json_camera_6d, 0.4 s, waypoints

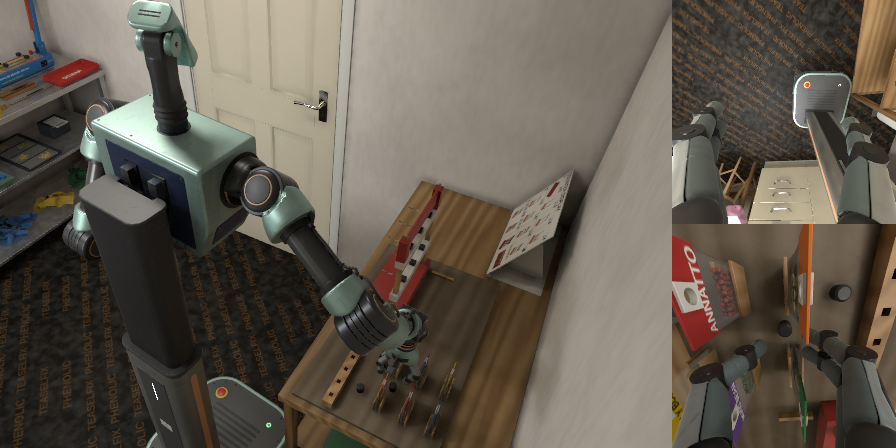R 166 416 1425, -7 75 66, -88 -35 31, 38, tips 0 -28 145, 12 27 147, -12 27 147. L -477 12 1677, -9 73 68, 81 45 -38, 126, tips 0 75 145, 12 -74 147, -12 -74 147. Base. Camera 1329, 5 -75 -66
{"right": {"position": [0.166, 0.416, 1.425], "rotation": [-0.462, 0.560, -0.688, -0.884, -0.353, 0.307], "gripper": 0.038, "thumb": [0.000, -0.028, 0.145], "index": [0.012, 0.027, 0.147], "middle": [-0.012, 0.027, 0.147]}, "left": {"position": [-0.477, 0.012, 1.677], "rotation": [0.585, -0.514, 0.627, 0.806, 0.452, -0.382], "gripper": 0.126, "thumb": [0.000, 0.075, 0.145], "index": [0.012, -0.074, 0.147], "middle": [-0.012, -0.074, 0.147]}, "base": [0.000, 0.000, 0.000]}

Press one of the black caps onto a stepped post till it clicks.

{"right": {"position": [0.165, 0.421, 1.429], "rotation": [-0.459, 0.564, -0.686, -0.886, -0.347, 0.308], "gripper": 0.038, "thumb": [0.000, -0.028, 0.145], "index": [0.012, 0.027, 0.147], "middle": [-0.012, 0.027, 0.147]}, "left": {"position": [-0.477, 0.012, 1.678], "rotation": [0.585, -0.514, 0.627, 0.806, 0.451, -0.382], "gripper": 0.126, "thumb": [0.000, 0.075, 0.145], "index": [0.012, -0.074, 0.147], "middle": [-0.012, -0.074, 0.147]}, "base": [0.000, 0.000, 0.000]}
